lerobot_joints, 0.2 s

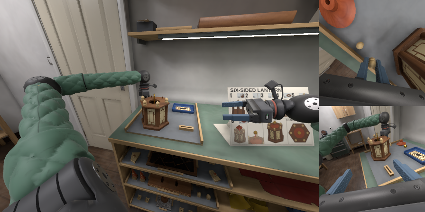R joints 85 35 -73 117 -45 39 -43, 583 148 217, -30 92 -26, 95 31 0, 110. L joints 17 101 -13 110 101 -90 -11, 574 667 78, 0 0 -100, -47 -88 0, 19. Torso joints 458. Base. Camera 125 70 419, 64 64 -43, 71 -71 0
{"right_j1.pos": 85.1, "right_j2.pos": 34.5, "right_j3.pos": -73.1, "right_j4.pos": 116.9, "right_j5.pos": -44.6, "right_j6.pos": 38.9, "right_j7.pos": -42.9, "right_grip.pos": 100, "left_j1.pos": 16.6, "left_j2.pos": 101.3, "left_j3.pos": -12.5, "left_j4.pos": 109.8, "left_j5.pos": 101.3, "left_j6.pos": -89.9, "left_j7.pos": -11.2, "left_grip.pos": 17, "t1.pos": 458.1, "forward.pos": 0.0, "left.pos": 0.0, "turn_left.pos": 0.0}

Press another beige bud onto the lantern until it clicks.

{"right_j1.pos": 85.1, "right_j2.pos": 34.5, "right_j3.pos": -73.1, "right_j4.pos": 116.9, "right_j5.pos": -44.6, "right_j6.pos": 38.9, "right_j7.pos": -42.9, "right_grip.pos": 100, "left_j1.pos": 13.9, "left_j2.pos": 101.7, "left_j3.pos": -4.7, "left_j4.pos": 109.1, "left_j5.pos": 103.6, "left_j6.pos": -94.6, "left_j7.pos": -10.5, "left_grip.pos": 0, "t1.pos": 458.1, "forward.pos": 0.0, "left.pos": 0.0, "turn_left.pos": 0.0}
